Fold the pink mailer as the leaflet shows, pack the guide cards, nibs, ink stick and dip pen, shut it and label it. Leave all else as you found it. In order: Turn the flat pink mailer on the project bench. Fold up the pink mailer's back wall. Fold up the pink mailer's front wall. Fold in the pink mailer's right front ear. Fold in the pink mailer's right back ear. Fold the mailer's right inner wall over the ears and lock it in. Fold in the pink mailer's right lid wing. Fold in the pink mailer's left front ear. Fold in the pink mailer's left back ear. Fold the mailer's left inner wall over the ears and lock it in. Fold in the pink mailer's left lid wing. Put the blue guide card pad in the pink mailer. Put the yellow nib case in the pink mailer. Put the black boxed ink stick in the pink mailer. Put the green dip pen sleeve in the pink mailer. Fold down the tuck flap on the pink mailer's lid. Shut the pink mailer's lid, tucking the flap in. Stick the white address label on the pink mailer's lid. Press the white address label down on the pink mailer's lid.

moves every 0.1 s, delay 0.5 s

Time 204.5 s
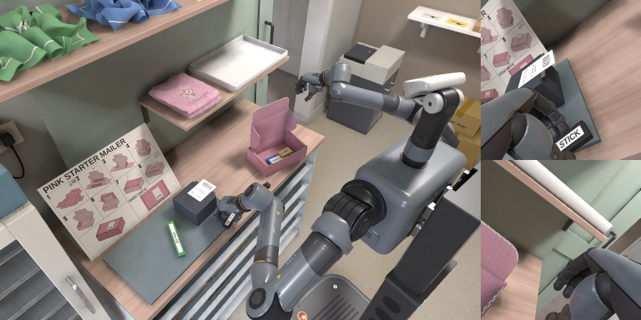C544 R569704560486597520444476579031t517523624i526570625m506570625r485570621e674697516 L493757439499600498589500455023t517474624i525434625m506434625r486435621e519707337

L498500501t501488497i499507498m500504499r500503499
L496500502
L495500502r500502499
L495500503t500488497
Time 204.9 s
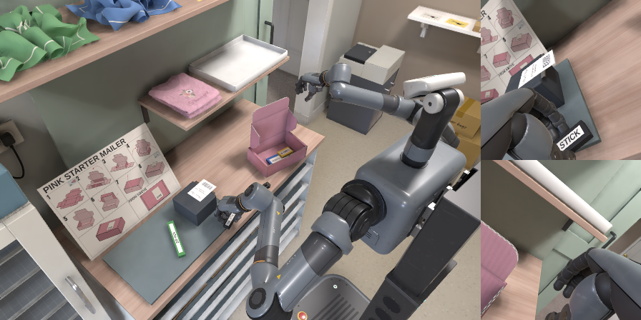C544 R569704560486597520444476579031t517523624i526570625m506570625r485570621e674697516 L493757439499600498589500455021t517474624i525436624m506436624r486438622e519707337

L496500503
L496500503
L495500502
L495500502
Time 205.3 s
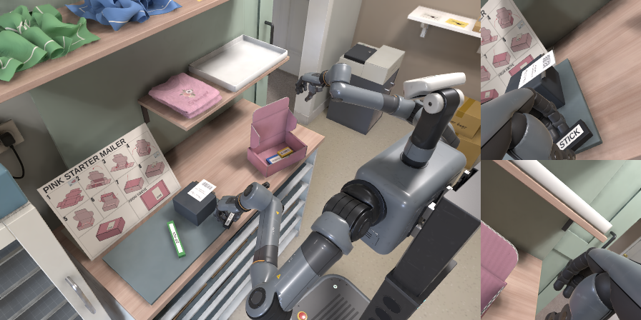C544 R569704560486597520444476579031t517523624i526570625m506570625r485570621e674697516 L492757439499600498589500455020t517473623i525436624m506436624r486438621e519707338

L497502501
L499503500
L500503500
hold
